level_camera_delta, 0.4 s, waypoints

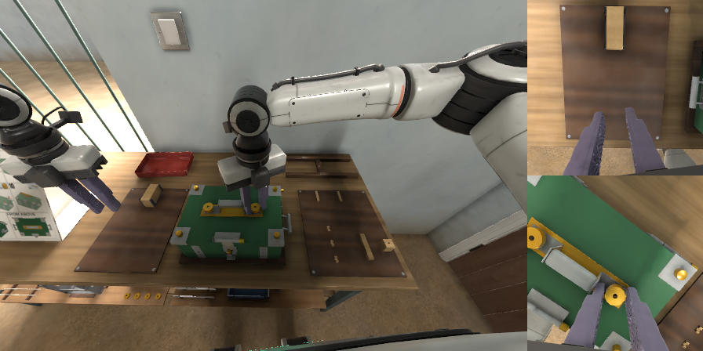R -22 384 261, 0 100 0, 89 1 45, 29. L -391 366 250, 0 100 -1, 99 0 15, 28. Base. Head -6 46. Camera 1318, 0 72 70, 100 0 0

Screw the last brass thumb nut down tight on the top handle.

R499501500501396500500 L500500500 B500500500
